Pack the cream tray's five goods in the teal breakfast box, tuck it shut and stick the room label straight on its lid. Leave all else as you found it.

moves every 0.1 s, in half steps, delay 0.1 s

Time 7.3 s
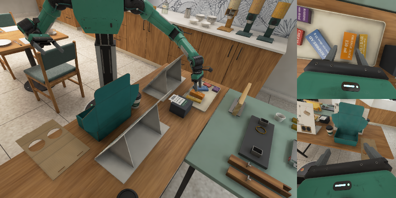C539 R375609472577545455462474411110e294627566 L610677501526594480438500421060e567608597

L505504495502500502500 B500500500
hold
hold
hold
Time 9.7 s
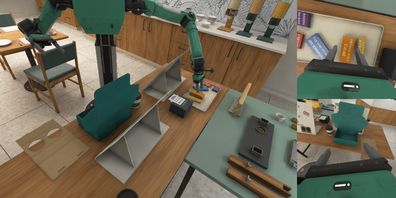C539 R377609470577546455462475411110e294627566 L612676498527594480438500421060e582576588

Le508470479
Le506476483
hold
Le502488490
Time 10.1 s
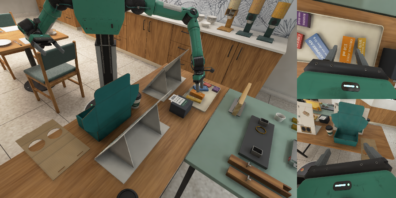C539 R377609470577546455462475411110e294627566 L612676498527594480438500421060e584569584

hold
L500496502e504482493
Le504486491
Re500500498
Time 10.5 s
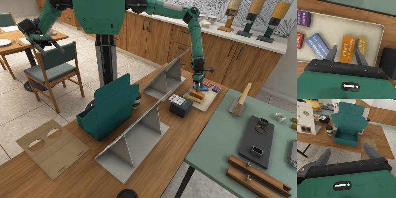C539 R377610470577546455462475411110e294627566 L612676499526594479438500421060e585566582

hold
Le502492492
hold
hold
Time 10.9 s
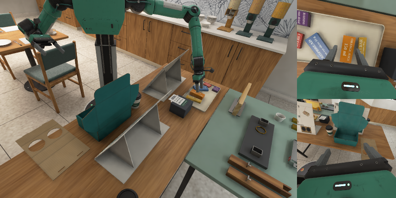C539 R377609470577546455462475411110e294627566 L612676499526594480438500421060e585564580

hold
hold
hold
L491516502502500502497
L485532503501500504500
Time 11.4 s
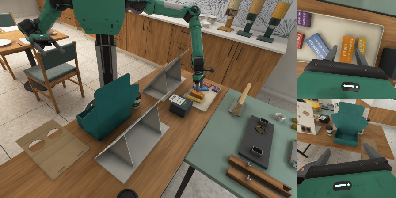C539 R377609470577546455462475411110e294627566 L612676498526594480438500421060e585563580

L487538503501500504503
L496534501
L498532500
L500526500
